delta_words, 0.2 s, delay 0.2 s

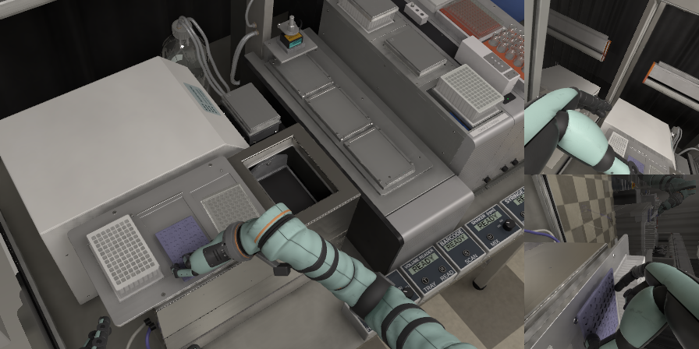R -74 937 455, -34 79 51, -83 0 -56, 42, tips 13 4 98, 12 79 98, 5 38 52. L -88 584 187, 29 42 86, 96 -10 -28, 81, tips 13 10 103, 18 -89 104, 3 -89 105. Camera 1295, 4 83 56, 100 -5 0

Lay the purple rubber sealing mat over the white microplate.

R right 24 up 26 away 18 cw 1 close 15t500507499i501488499m500500500 L near 1 tipaway 0
